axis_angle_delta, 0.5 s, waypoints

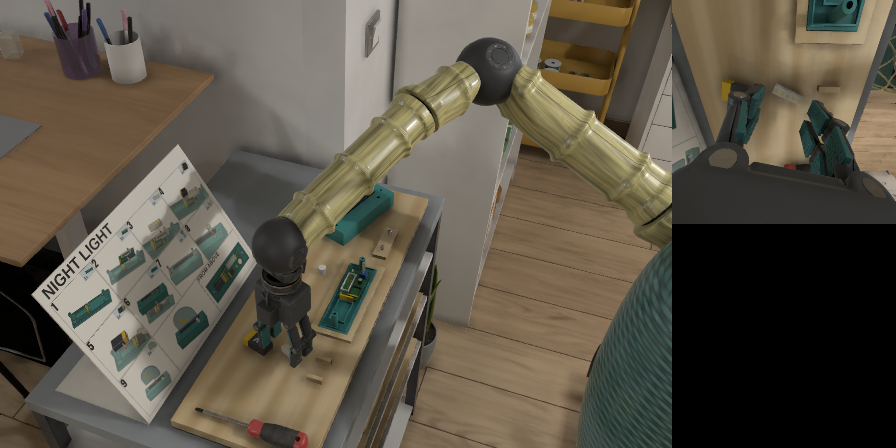R 665 243 75, 1 0 -100, -100 6 -1, 58. Camera 174 845 1026, 41 -63 -66, -84 -54 0

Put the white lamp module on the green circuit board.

position: -0.2 0.3 -2.9; rotation: 0.00 0.03 -1.00 2.5; gripper: 5.1
